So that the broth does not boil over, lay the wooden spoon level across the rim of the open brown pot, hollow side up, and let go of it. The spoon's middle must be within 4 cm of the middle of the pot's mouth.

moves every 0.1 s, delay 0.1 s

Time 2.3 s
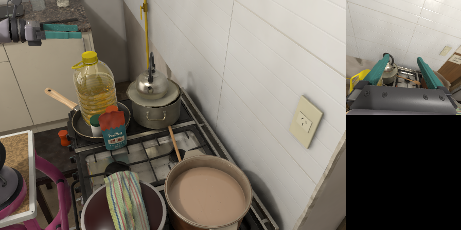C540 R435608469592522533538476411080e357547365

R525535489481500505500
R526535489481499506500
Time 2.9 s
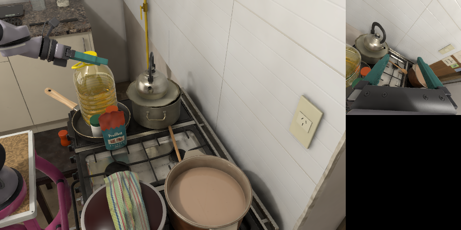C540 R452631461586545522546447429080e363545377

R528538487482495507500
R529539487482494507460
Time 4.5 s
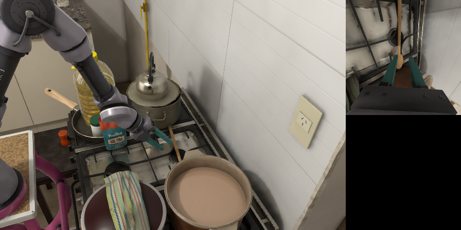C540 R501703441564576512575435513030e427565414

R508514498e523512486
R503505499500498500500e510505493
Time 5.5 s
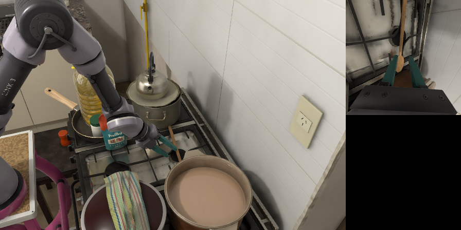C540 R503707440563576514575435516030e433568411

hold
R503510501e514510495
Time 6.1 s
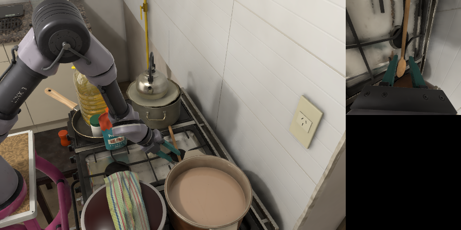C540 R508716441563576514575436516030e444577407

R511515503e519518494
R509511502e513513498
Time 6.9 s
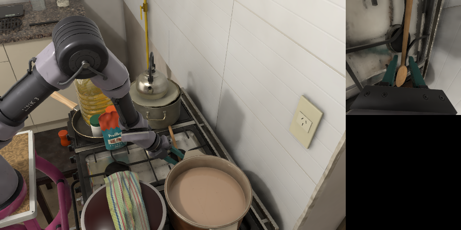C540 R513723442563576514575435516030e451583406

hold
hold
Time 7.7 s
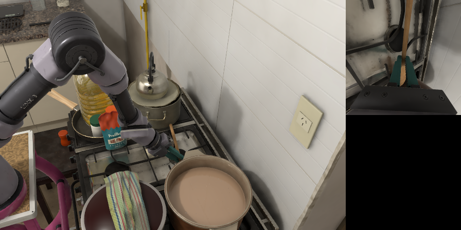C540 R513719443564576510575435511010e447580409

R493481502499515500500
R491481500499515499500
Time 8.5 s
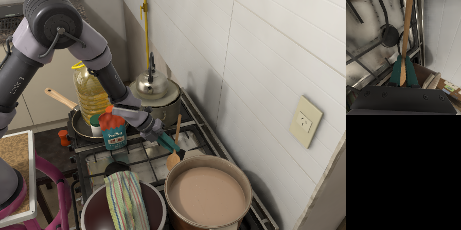C540 R508707442566575492575434491010e435572419

R499499500
R496493497500502500500
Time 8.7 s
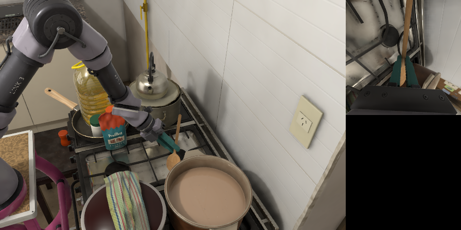C540 R508707442566575492574434491010e435572419

R491482492500505500500
R486470486500507499500e476479491
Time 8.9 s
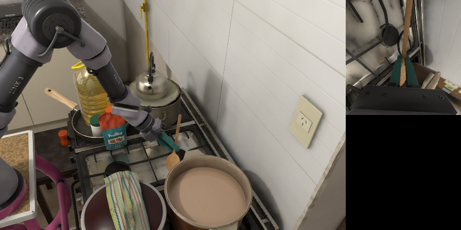C540 R507704441565575490574434489010e432569418

R483462481499509499500e469475487
R484458474499510499500
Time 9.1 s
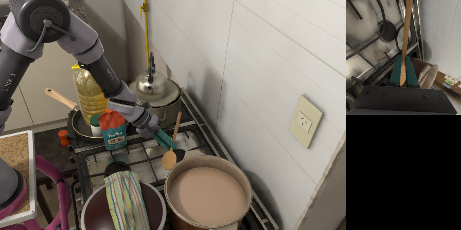C540 R503697437565574486573433485010e426564415

R489457467499510498500
R498462459499509497500
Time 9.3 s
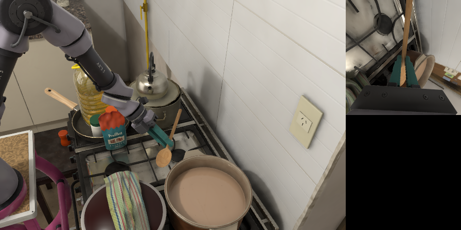C540 R501688430565573481571432480010e418559411

R509470453498506497500
R518481450498504497500
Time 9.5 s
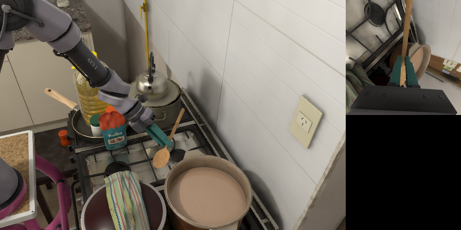C540 R503682420566572477568431477010e413556407

R524489450499502497500
R527495451499501497500
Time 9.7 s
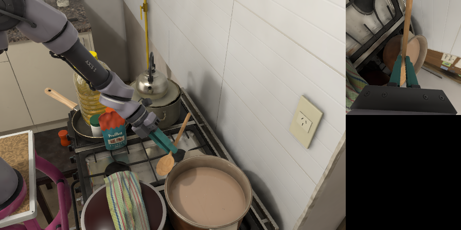C540 R508680410567570476566429477010e414555404

R527499451499500497500
R525501455499500497500
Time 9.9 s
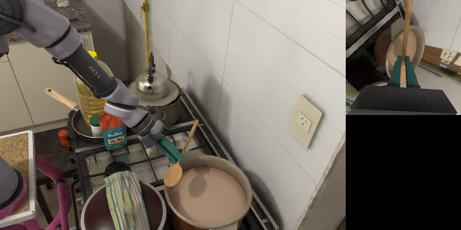C540 R514679400568569475565428477010e416556400

R524501459499500497500
R522501464
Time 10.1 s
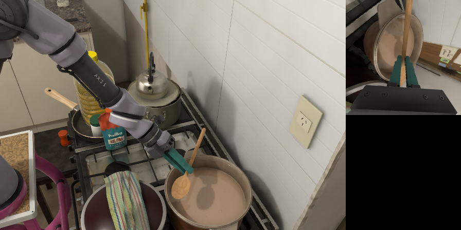C540 R519680391569568475564426477010e420557397

R519502468499499498500
R516504473
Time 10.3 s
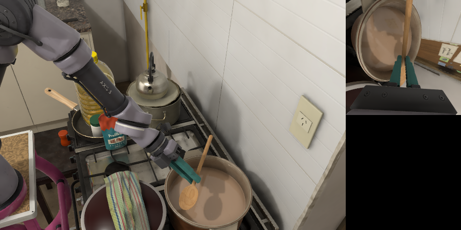C540 R523681384570567474563426478010e423559394

R513507477
R509510483
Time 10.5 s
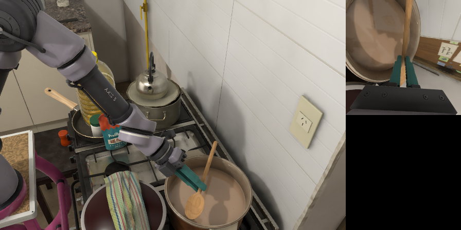C540 R527683379570566475563425479010e426560391

R505512491
R501512497
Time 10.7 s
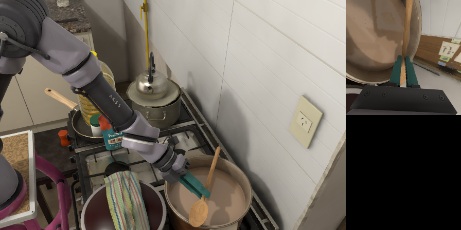C540 R528685376570566475563425479010e429562390

R499509500
R499505500
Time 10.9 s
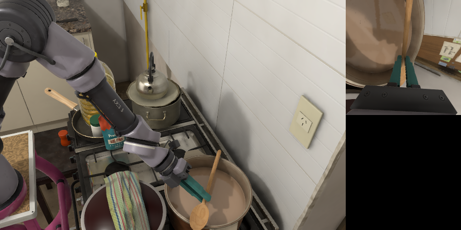C540 R528688376570566475563425479010e431563389

R499501500
hold
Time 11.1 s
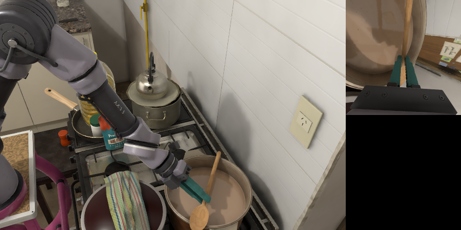C540 R528689376570566475563425479010e431564389

hold
R498499501500500499520
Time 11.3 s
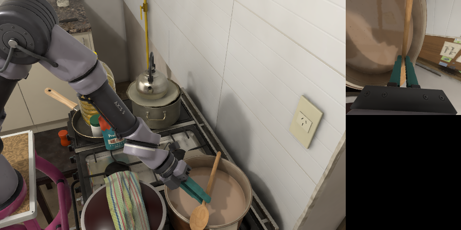C540 R528689376570566475563425479010e431564389

hold
hold
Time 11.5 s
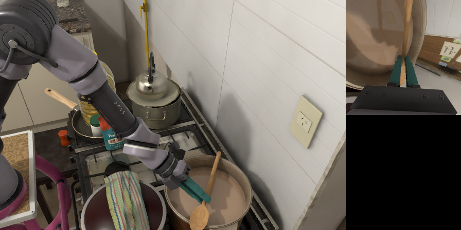C540 R528689376571566475562425479018e432564389

hold
hold
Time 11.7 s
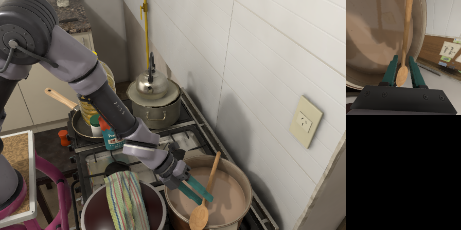C540 R528689376571566475562425479030e432564389

hold
R494492502e493495499
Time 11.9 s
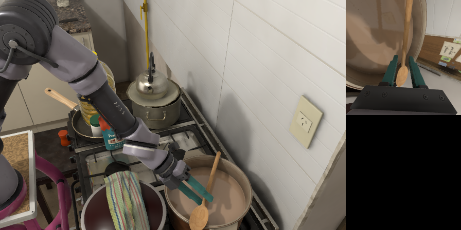C540 R528689376571566475562425479030e432564389

R484482505e480487502
R476470509500500500540e466479506
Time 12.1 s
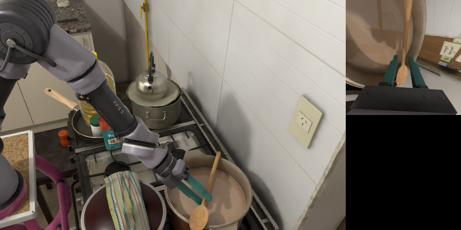C540 R526686377571566475562425479030e428561389

R472461511500500500540e456475508
R473456510499500500540e450475508
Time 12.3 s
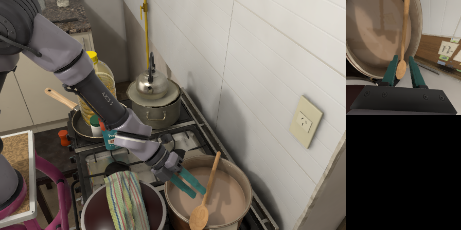C540 R520678379571566475562425479030e419556390

R476454508499500500540
R480456508500500500520
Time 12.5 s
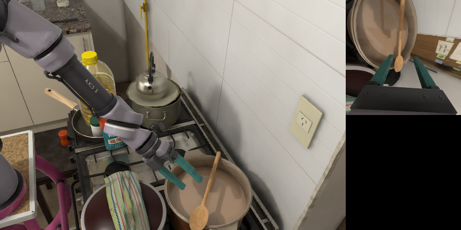C540 R515669381571565474562424479070e408552392

R483460506
R488472504
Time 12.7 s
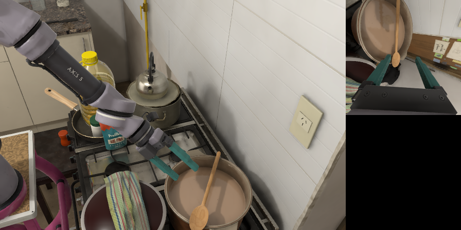C540 R512660382571565474562424479078e399548392

R494486502
hold
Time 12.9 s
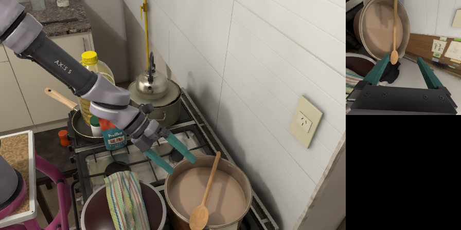C540 R510657382571566474562425479080e395548392

hold
hold
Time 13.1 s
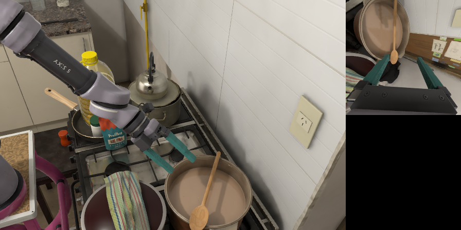C540 R510657382571566474562425479080e395548392

hold
hold
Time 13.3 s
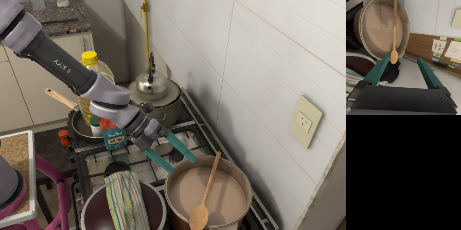C540 R510657382571566474562425479080e395548392

hold
hold
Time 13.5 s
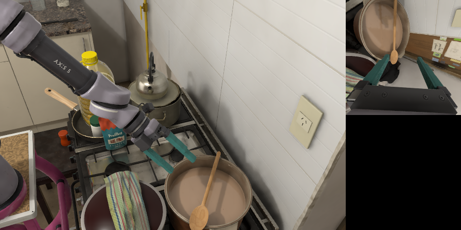C540 R510657382571566474562425479080e395548392

hold
hold
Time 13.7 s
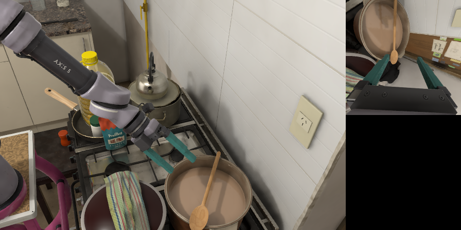C540 R510657382571566474562425479080e395548392

hold
hold
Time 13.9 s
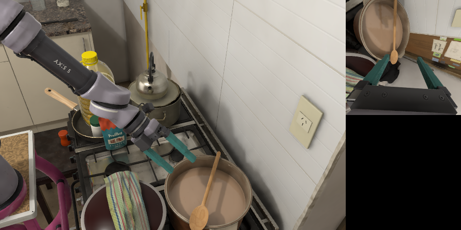C540 R510657382571566474562425479080e395548392

hold
hold
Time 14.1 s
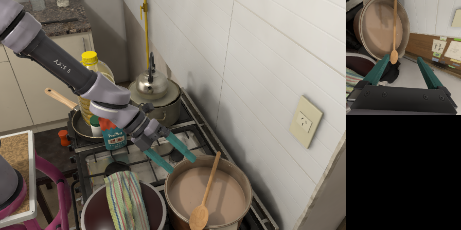C540 R510657382571566474562425479080e395548392

hold
hold
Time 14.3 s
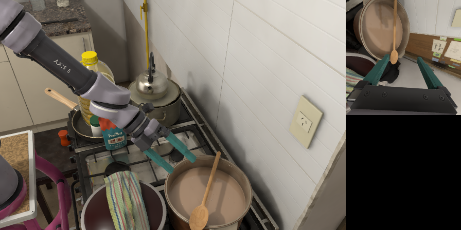C540 R510657382571566474562425479080e395548392

hold
hold
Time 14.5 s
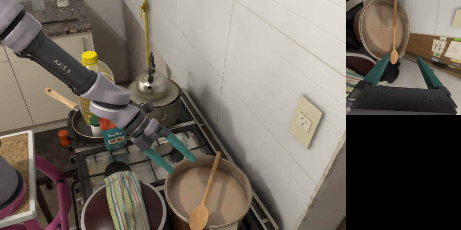C540 R510657382571566474562425479080e395548392

done
